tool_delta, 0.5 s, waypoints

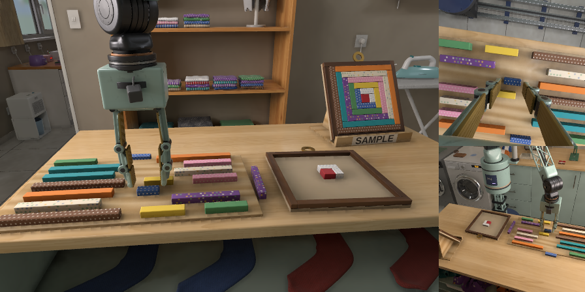R -165 317 570, 0 100 0, -100 0 -9, 60. Base. Camera 371, 0 40 92, 100 0 0

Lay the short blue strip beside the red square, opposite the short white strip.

R500500519500500499500
